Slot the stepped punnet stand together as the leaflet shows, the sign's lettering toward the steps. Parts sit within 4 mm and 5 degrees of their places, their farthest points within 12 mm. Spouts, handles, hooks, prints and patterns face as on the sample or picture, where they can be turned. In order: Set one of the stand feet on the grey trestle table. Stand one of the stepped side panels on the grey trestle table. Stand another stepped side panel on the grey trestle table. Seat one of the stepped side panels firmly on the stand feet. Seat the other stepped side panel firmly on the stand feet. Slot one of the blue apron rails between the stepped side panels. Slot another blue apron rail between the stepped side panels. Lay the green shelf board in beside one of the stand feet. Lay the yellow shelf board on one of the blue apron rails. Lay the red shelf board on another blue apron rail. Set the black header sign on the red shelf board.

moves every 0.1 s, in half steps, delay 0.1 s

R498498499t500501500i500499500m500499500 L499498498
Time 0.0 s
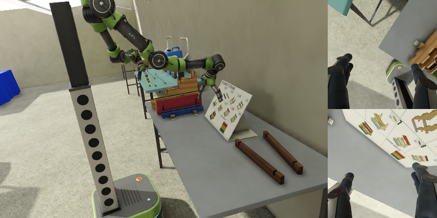C520 R558615588504600502578498437126t500425646i512573647m488573647e486542562 L440616776501600502565501424126t500575645i512426647m488426647e403547706

R500498492500504500500t500509500i500491500m500491500 L496494499502498499500
R501494483500510500500t500512500i500488500m500488500 L492486500505494496500
R506492471499518498500t500511500i500489500m500489500 L484474501509490495500
R511486459499526498500t500510499i500490499m500490499 L477462501514488492500
R518482449499532496500t500511500i500489500m500489500 L469448501520484490500
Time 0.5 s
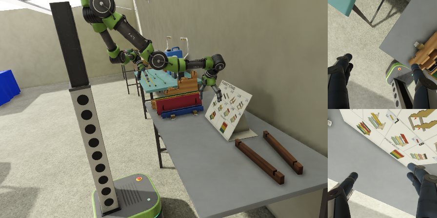C520 R559615585505600501574497433106t500437646i512561647m488561647e485543561 L439613777503600505568502427126t500575645i512426647m488426647e401550703

R523478439499540496500t500511500i500489500m500489500 L465436500523482487500
R527474436498544494500t500512500i500488500m500488500 L460424497527478486500
R531474435498546492500t500511500i500489500m500489500 L455414497529478485500
R532472434497546490500t500511500i500489500m500489500 L452408493531478485500
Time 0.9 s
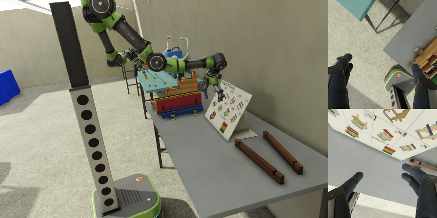C520 R563611576507600499557495418079t500451646i512548647m488548647e483545556 L433603777509598519575506435126t500575645i512426647m488426647e396555692

R535470435497546490500t500511500i500488500m500488500 L450402492531480486500
R535468435497546490500t500512500i500488500m500488500 L447398489531480485500
R536468437497546490500t500512500i500488500m500488500 L444394487529480485500
R535468435497546490500t500502500i500499500m500499500 L442390486528480483500
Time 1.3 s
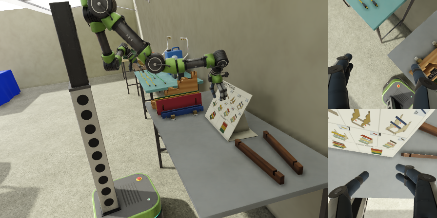C520 R569606565511599495533491406052t500464646i512534647m488534647e482545552 L425587777514592537583510446126t500575645i512426647m488426647e392559682

R535468435495546489500t500510497i500492498m500492498 L442388488528478483500
R533468436495546489500t500505500i500495500m500495500 L442386488528478483500
R534468438495546489500t500511497i500491498m500491498 L441384491528478483500
R534468438497546489500t500520494i500484496m500484496 L439384491528480483500
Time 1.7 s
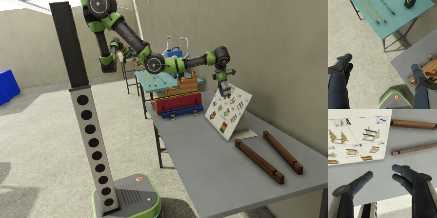C520 R576601553515598488503488401035t500474645i512526646m488526646e482545549 L415565775517582555591509460126t500575645i512426647m488426647e389561676

R534468438497546489500t500505499i500496499m500496499 L438384494528480481500
R532468438495546489500t500493503i500504502m500504502 L440386495528480481500
R530468441495546491500 L441386499528480481500
R528468441495546491500 L448396499526482484500
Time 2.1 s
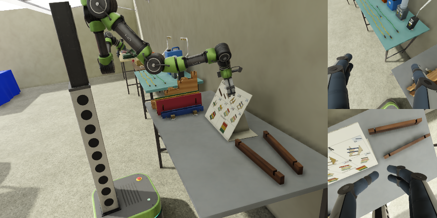C520 R581596544516597483480486403027t500478644i512522646m488522646e483545547 L406548774518571568595505470126t500575645i512426647m488426647e386561674

R528468441495548491500 L454408499525484486500
R526470442495548491500t500499500 L466428498520488490500
R525470444495546491500 L474446497517490493500
R523470445495546489500 L482466497
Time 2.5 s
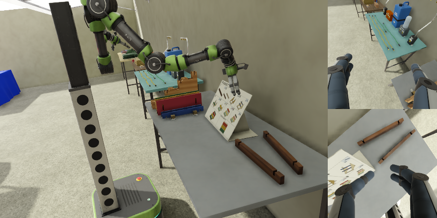C520 R586591534515596476454485413035t500473646i512525647m488525647e485543545 L399534775516560578598501479126t500575645i512426647m488426647e385561675

R521470446495546489500 L489482497
R520472448495546491500
R519472451495546491500
R517474453498546492500
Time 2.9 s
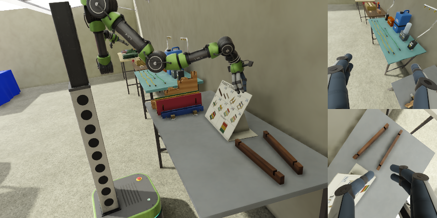C520 R590587525513594470432486428035t500473646i512526647m488525647e486542544 L398530774515558580598501481126t500575645i512426647m488426647e384561675

R515474454497546490500
R514474456497546490500
R513476459498546492500
R511476461500546492500 L498500501499500498500
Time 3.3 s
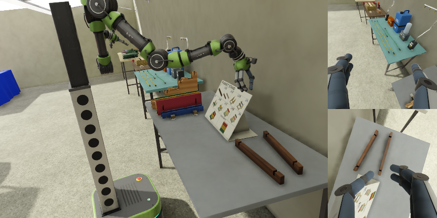C520 R593583518509593466415489449035t500473646i512526647m488526647e489539543 L398530774515558580598501481126t500575645i512426647m488426647e384561675

R512478463500546492500
R510480464501546489500
R509480466501546489500
R508480471501542489500
